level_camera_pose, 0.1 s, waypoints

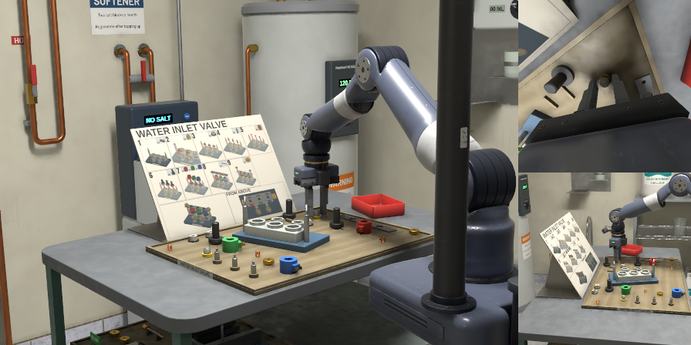R 141 471 1885, 0 100 0, 91 0 41, 28. Base. Camera 501, 0 19 98, 100 2 0
R535618721500600500591500541028 B500500500

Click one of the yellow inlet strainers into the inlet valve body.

R535618721500600500591500541007
